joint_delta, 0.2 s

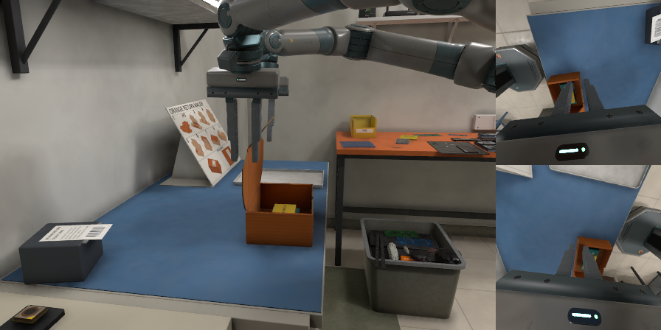R joints 106 27 -105 75 -68 78 -46, 721 -138 196, 2 18 -98, -100 -1 -3, 21. L joints 113 32 -112 79 -63 76 -47, 709 196 216, 3 -17 -98, 100 3 3, 29. Torso joints 646. Base. Camera 562 947 374, 18 -96 -23, -98 -18 -2

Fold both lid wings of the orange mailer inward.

R489500491513485475520498 L480493483506490464497493 B500500500
